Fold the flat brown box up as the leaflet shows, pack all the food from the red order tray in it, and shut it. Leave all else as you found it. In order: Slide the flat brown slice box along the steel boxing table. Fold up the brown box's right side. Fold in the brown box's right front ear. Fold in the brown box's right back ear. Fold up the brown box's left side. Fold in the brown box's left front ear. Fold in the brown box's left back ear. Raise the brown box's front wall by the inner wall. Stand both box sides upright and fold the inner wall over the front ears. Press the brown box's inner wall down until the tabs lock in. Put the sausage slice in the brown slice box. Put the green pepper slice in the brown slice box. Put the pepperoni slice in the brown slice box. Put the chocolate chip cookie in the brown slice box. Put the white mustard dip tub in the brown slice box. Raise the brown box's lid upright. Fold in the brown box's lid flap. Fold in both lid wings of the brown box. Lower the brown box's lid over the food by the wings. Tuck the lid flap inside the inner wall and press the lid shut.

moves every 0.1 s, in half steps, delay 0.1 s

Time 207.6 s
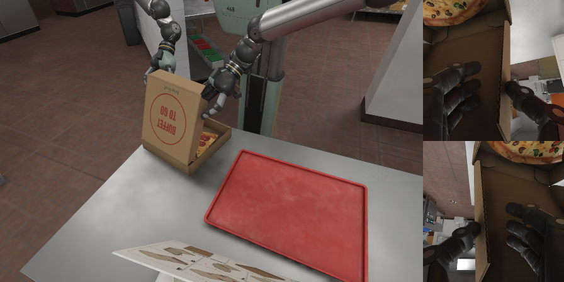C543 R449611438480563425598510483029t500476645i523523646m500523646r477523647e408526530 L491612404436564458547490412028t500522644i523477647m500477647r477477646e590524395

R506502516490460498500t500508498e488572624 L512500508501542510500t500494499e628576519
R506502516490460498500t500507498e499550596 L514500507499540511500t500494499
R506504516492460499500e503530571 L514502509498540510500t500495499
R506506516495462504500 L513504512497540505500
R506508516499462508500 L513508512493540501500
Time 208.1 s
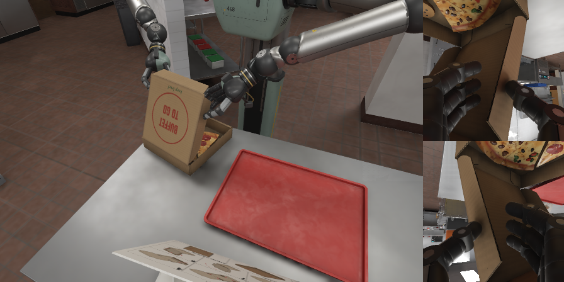C543 R450613442508559419598508516028t500477644i523523646m500523646r477523647e405541559 L495613406421559483515492401029t500523645i523477647m500477647r477477646e619540399

R507512515499462511500t500505499 L513510512489540496500t500495499
R509512516501462513500 L515510514488538495500t500496499e512506505
R512514516502464514500e502508506 L513514515486538496500e510514502
R513518515499466517500t500504499 L513516515483536496500
R513520515497466521500 L512518516479534497500t500496499
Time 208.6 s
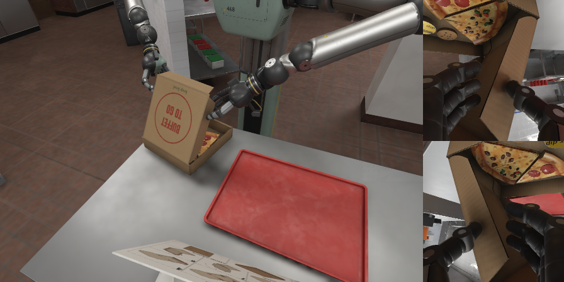C543 R451616447525561425587519545028t500477644i523523646m500523646r477523647e406542566 L499616408421561503482482403029t500523644i523477647m500477647r477477646e626542402

R512522514494468524500 L510520518476532500500
R512524514494468524500t500503500 L510522518476532500500
R513526515494470524500t500502501 L510524518473532500500t500497500
R515526514494470527500t500501501 L509524519473532500500t500498500
R515526514494470527500t500499501 L509524519473532500500t500499501
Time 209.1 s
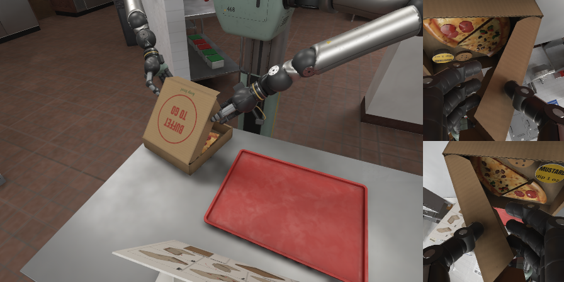C543 R452622451531564430567538564025t500480644i523523646m500523646r477523647e406544567 L504623411424564509458462417027t500521644i523477647m500477647r477477646e627543402

R513530515493470525500t500498501 L509528519473532500500t500501501
R512540516491468523500t500496502e501518492 L510538521474532501500e492520497
R512548516491468523500t500495502e498522489 L513546521476532503500t500503502e490524498
R512550516491468523500t500494502 L513550518473532502500t500505502e485520495
R510552515493470525500t500494502 L513552515473534502500t500505502e489526496
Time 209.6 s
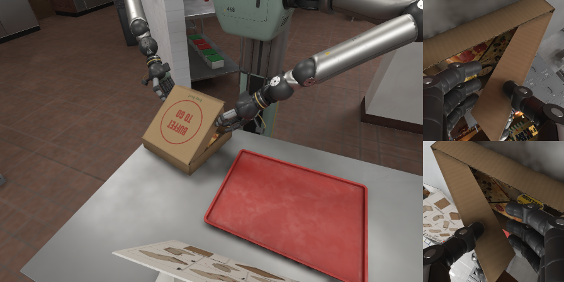C543 R454632456534566433538555574026t500479644i523523646m500523646r477525647e406547568 L508633414427567514440445442025t500520644i523477647m500477647r477475647e627546402

R509552516493470525500t500494502r500498499e498520486 L513554515474532501500t500506502
R508540512493476519500t500494502e499520493 L512542514482524500500t500506502r500503500
R505518506497486508500t500494502e500516494 L504520510490514501500t500506502r500503500
Rt500494502e499504493 L499504508t500506502r500501500
Rt500494502
